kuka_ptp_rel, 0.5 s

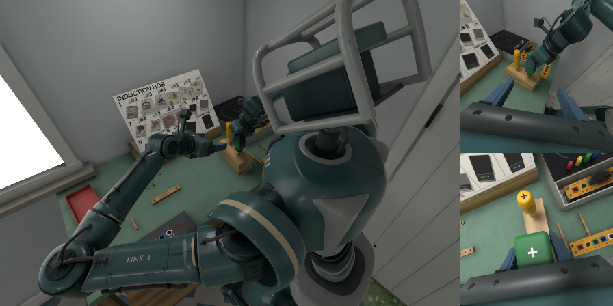R joints 105 51 -106 132 67 -85 103, 417 -197 909, 44 -14 -89, -32 -95 -1, 53. L joints 83 49 -74 125 105 -42 -15, 376 -7 1024, 8 -86 -50, -100 -9 0, 86. Torso joints 316. Base. Camera -60 383 1488, 50 -55 -67, -75 -66 -3

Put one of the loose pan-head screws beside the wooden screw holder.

R: PTP_REL {A1 1.94, A2 0.24, A3 1.97, A4 -0.12, A5 3.25, A6 -1.44, A7 -1.28}
R: GRIP(57.8)
